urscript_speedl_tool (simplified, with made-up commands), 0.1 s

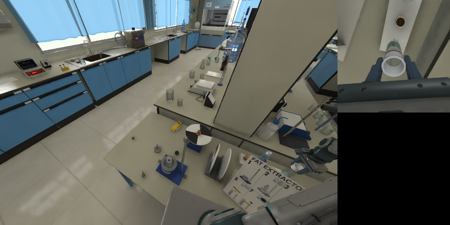R 742 675 268, 0 100 0, 18 0 98, 43. Base. Camera 843, 0 67 74, 100 0 0

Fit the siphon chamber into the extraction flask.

speedl(in_tool([0.009, -0.001, -0.201, 0.00, -0.08, 0.26]), a=5)
rq_move(178)
set_base([0.000, 0.000, 0.00])
